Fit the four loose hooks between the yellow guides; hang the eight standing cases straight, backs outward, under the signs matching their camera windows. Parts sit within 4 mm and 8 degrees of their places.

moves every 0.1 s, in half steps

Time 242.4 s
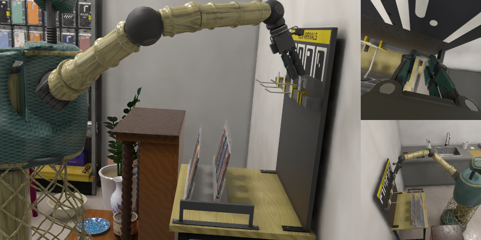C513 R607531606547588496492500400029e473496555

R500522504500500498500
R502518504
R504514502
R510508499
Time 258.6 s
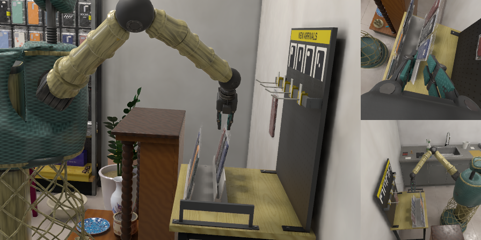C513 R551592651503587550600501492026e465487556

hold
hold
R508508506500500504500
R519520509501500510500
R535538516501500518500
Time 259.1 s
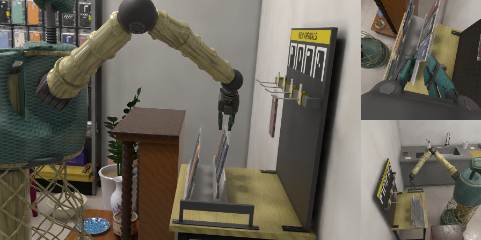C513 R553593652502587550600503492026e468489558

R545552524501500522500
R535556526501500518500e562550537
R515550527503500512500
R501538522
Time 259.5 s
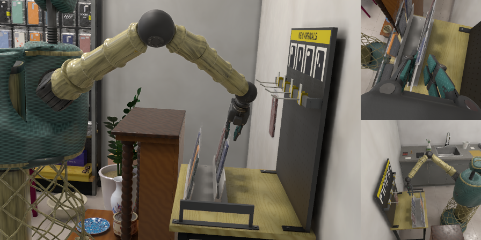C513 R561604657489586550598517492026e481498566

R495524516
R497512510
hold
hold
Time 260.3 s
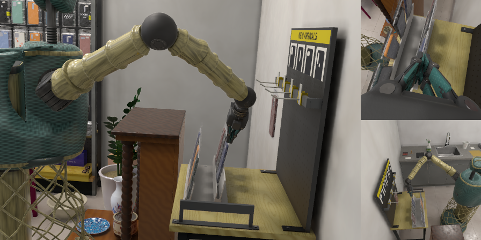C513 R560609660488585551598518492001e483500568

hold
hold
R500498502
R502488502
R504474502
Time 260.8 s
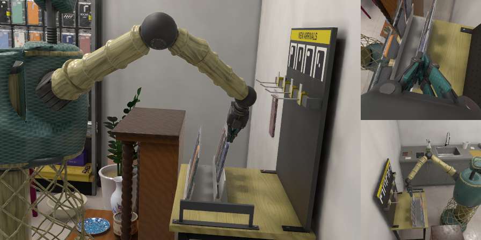C513 R561607660488585551598518492002e483499568

R506450500
R508430500e484474501
R510414501e480470501
R510408497e476468499
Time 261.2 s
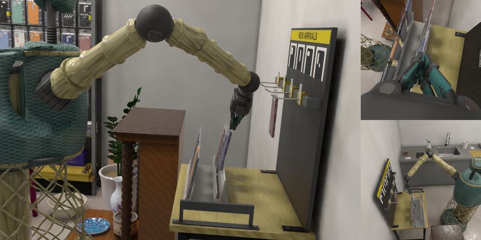C513 R563591659488585551598518492002e479494568

R506414470498500498500e467472482
R499426440498500496500
R498436424500500496500
R500442418500500496500
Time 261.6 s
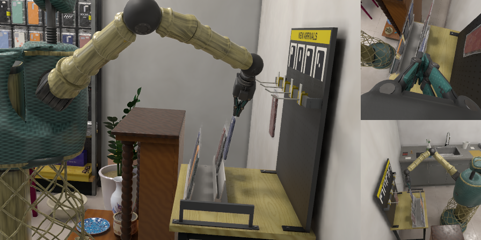C513 R563577648491586551598515492002e471488561

R506446418500498494500e459500450
R510448417500498492500e461504450
R511450415500500492500e464502458
R515450415498500492500e466504464
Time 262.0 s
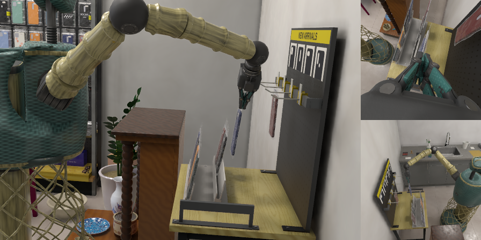C513 R566563627496586551599509492002e462488550

R522452417498500492500e474506469
R526456418498500492500e481508475
R534458416500500492500
R538462418500500494500
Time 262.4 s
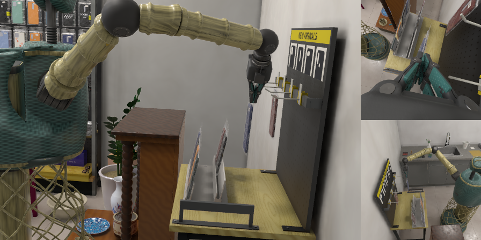C513 R571555611500586550600504492002e457491544

R544468428498500494500
R545478441e518512507
R536486464
R525494481500500498500
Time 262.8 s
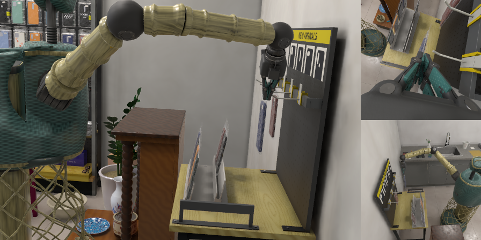C513 R581549597503587550600501493002e460493546

R512498493
R502498500
hold
hold
hold
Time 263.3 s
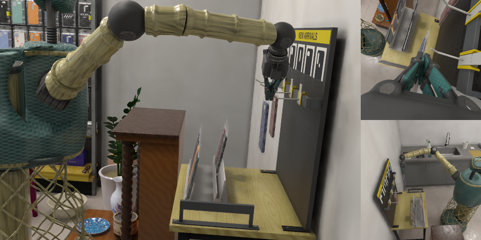C513 R582549596503587550600501492002e461493546

hold
R506498504
R516500503
R524506503
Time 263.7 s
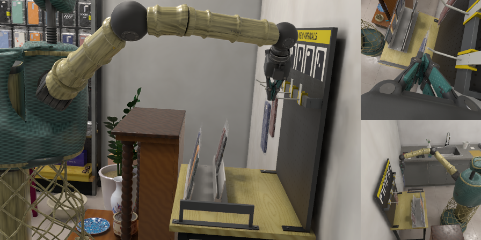C513 R584550596503587550600501493002e463493548

R528512500
R532516498
R536518498
R542512500
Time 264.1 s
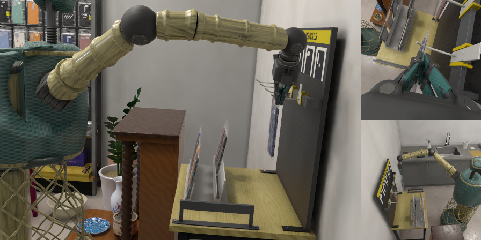C513 R592553595503587550600501493002e470496553

R548504499
R546500500
R540500500e536524528
R526502499
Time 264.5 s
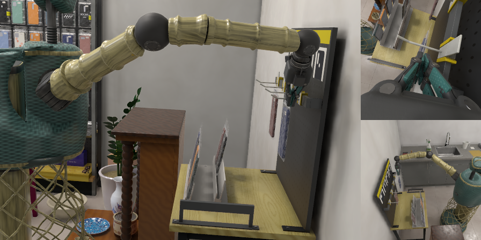C513 R601554595503587550600501493002e479500560

R516502499
R508500500
R504500502
hold
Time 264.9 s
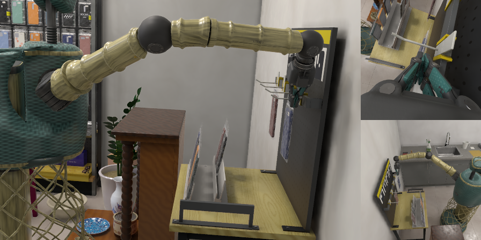C513 R604554594503587550600501493002e481502562

hold
R498500502500500500510
R498500502500500500503
R498498502
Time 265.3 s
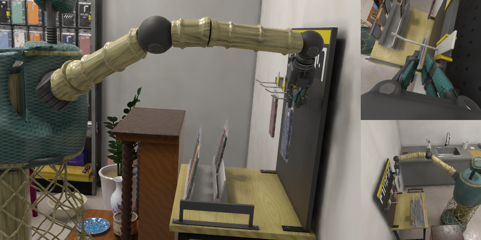C513 R604554594503586550600501493011e482502562

R498486496
R497474490
R493456482
R485442485
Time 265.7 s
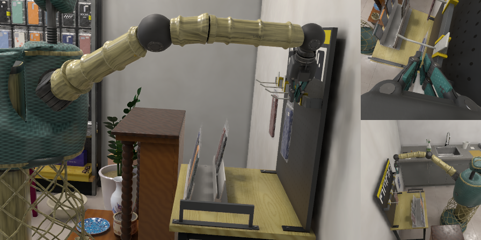C513 R603547591503586550600501492008e481501563

R463444514
R441454549
R432470570e442454469
R434484580498500500500e448462473
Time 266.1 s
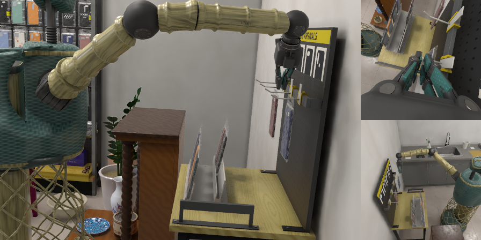C513 R591539602504587550600500492008e471492558

R440500581e457468480
R444512581e463474486
R446522583e471480492
R449528585502500500518e480482497
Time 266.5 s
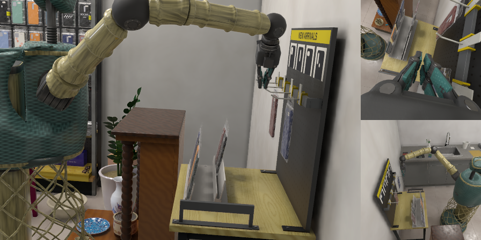C513 R579543620504587549600500492008e463485555

R453534585e486484503
R456542582e494488506
R462548580e501492510
R466554578e507494516
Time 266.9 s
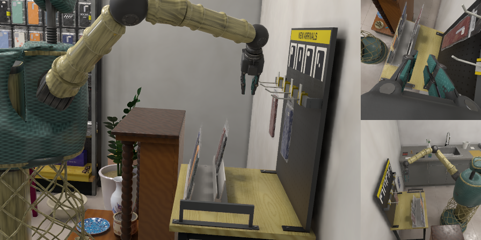C513 R570553638504587550600500492026e461482556

R468556576e513494519
R470558576e517496523
R472562576e521498527
R474564574e524502529
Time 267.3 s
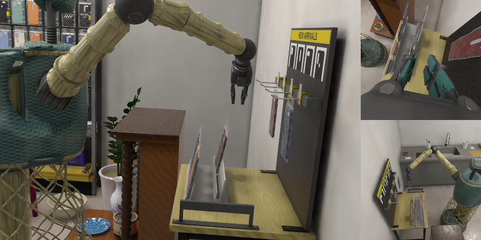C513 R563566654504587550600500492026e464481561

R476566573e528502533
R476566573e530502536
R476566571e532504540
R478568571e534506544
